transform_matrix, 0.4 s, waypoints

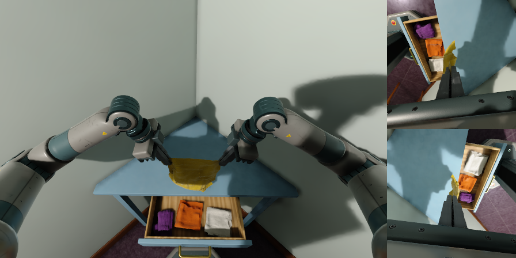R 442 -107 1063, 4 31 -95, -100 2 -3, 2. L 446 95 1062, 2 -31 -95, 100 -2 3, 2. Base. Head 0 49. Camera 134 0 1596, 66 0 -75, 0 -100 0
right matrix: -0.010 -0.999 0.038 0.442 -0.950 0.022 0.312 -0.107 -0.313 -0.033 -0.949 1.063; gripper: 0.002
left matrix: 0.028 0.999 0.022 0.446 0.951 -0.020 -0.310 0.095 -0.309 0.029 -0.951 1.062; gripper: 0.002
base: 0.000 0.000 0.000
head: 0.000 0.848

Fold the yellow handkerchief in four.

right matrix: -0.057 -0.992 -0.111 0.394 -0.950 0.020 0.311 -0.106 -0.306 0.124 -0.944 1.052; gripper: 0.000
left matrix: -0.021 0.992 -0.126 0.398 0.952 -0.018 -0.306 0.096 -0.305 -0.126 -0.944 1.051; gripper: 0.005
